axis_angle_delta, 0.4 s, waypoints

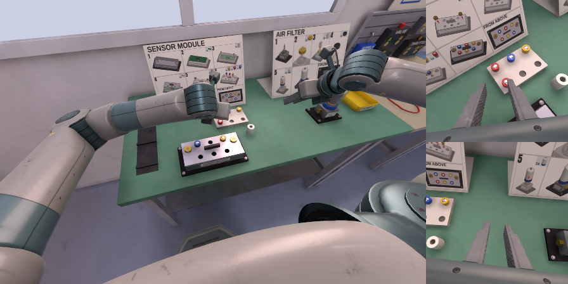R 516 -460 981, 61 -6 -79, -11 -99 0, 28. L 561 -154 941, 57 -29 -77, -45 -89 0, 43. Camera 125 -24 1373, 57 -16 -80, -28 -96 0

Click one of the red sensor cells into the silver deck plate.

right position: 0.0 -0.3 0.0; rotation: 0.20 0.07 -0.98 1.0
left position: -0.2 -2.4 -0.2; rotation: -0.35 -0.19 -0.92 1.0
